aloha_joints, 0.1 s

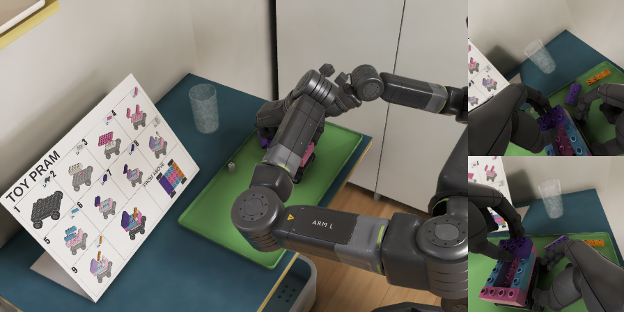R joints 25 38 -26 114 55 -57 60, 475 -103 41, -3 77 -64, 99 -5 -10, 43, tips 16 18 124, 24 77 125, 6 76 125, -10 40 66, -21 39 59. L joints 78 9 -74 97 38 -98 80, 502 -49 99, 1 -4 -100, -100 -7 -1, 25, tips 16 -26 124, 24 -66 125, 6 -66 124, -10 -43 56, -22 -42 51. Torso joints 265. Base. Camera -26 767 1034, 44 -54 -71, -82 -57 -8
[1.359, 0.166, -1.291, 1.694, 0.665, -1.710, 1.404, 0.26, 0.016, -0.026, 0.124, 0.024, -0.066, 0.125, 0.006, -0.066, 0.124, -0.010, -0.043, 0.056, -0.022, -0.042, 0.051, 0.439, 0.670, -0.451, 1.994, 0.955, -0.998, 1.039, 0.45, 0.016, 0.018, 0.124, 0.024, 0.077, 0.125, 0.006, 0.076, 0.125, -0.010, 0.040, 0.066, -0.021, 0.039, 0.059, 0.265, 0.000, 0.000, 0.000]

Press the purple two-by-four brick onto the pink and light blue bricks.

[1.356, 0.164, -1.295, 1.690, 0.670, -1.714, 1.401, 0.11, 0.019, -0.062, 0.109, 0.021, -0.049, 0.119, 0.006, -0.049, 0.118, -0.010, -0.043, 0.056, -0.022, -0.042, 0.051, 0.435, 0.671, -0.454, 1.993, 0.950, -0.997, 1.034, 0.46, 0.009, 0.016, 0.124, 0.024, 0.077, 0.125, 0.006, 0.076, 0.125, -0.010, 0.040, 0.066, -0.021, 0.039, 0.059, 0.264, 0.000, 0.000, 0.000]
